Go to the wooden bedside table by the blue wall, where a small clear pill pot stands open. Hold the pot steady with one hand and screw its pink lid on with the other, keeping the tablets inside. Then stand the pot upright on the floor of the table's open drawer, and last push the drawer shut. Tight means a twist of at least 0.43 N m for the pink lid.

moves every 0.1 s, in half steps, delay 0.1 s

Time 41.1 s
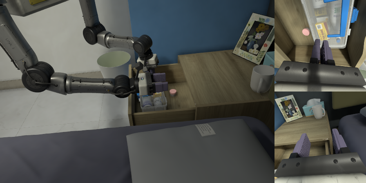C537 R513629438600500504504500400056e388606432 L494658494521598500409520536003e419611547

L397502457509534481500
L397502457510532483500
L397502457512532482500e448488514
L402506458512532482500e457490511
L416518465512528484500e469492506
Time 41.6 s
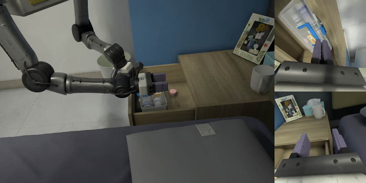C537 R512629438600500504504500400056e388606432 L467658483538592501428529563003e404608551

L435534474511522487500
L462556483510518489500
L483576492506514492500
L501582498505510495500
L511576501505508495500e532508487
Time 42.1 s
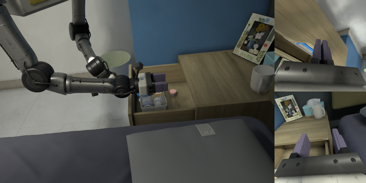C537 R512629438600500504504500400056e388606432 L455672478548588501444530577003e403608549

L525558502503506497500
L540538502
L558518501500502500500
L573506501
L587500501
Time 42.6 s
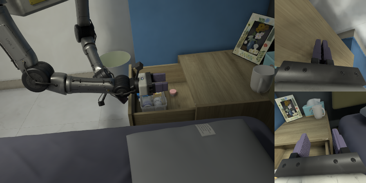C537 R512629438600500504504500400056e388606432 L463683478549587501447529580002e413610546

L616500502
L640500504e582508488
L646500504e588504487
L642500503e586500481
L631500502e581496478
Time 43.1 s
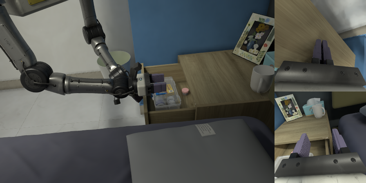C537 R512630438600500504504500400056e388606432 L487683478549587501447529580002e430611543

L627500503e581494476
L629500503e582488474
L633500504e585484471
L633500504e584480467
L627498503e582476466
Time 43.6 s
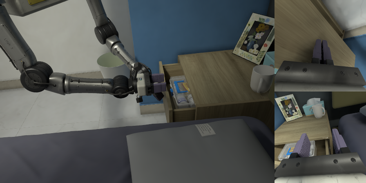C537 R511630439600500504504500400056e388606432 L514683479549587501447529580002e449608536

L615498502e578472465
L596498503
L582498503
L567498503
L556498501
